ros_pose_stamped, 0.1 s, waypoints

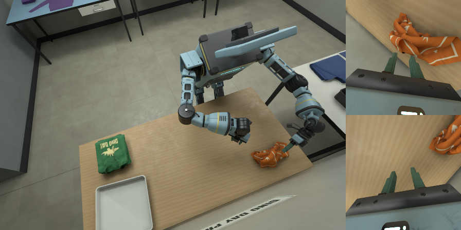R 554 -125 127, 7 8 -99, 79 60 11, 39. L 706 124 121, 25 -59 -77, -8 78 -63, 33. Base. Camera 783 -558 1131, -48 10 -87, 32 95 -7
right_pose: {position: {x: 0.5540, y: -0.1250, z: 0.1268}, orientation: {x: 0.444, y: 0.895, z: 0.050, w: 0.017}}
right_gripper: {position: 0.0389}
left_pose: {position: {x: 0.7061, y: 0.1243, z: 0.1212}, orientation: {x: -0.077, y: 0.936, z: -0.326, w: 0.106}}
left_gripper: {position: 0.0333}
base: {forward: 0.0000, left: 0.0000, turn_left: 0.000}

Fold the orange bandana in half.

right_pose: {position: {x: 0.5532, y: -0.1280, z: 0.1229}, orientation: {x: 0.425, y: 0.903, z: 0.049, w: 0.025}}
right_gripper: {position: 0.0359}
left_pose: {position: {x: 0.7168, y: 0.1235, z: 0.1098}, orientation: {x: -0.028, y: 0.933, z: -0.338, w: 0.123}}
left_gripper: {position: 0.0303}
base: {forward: -0.0001, left: -0.0005, turn_left: 0.000}
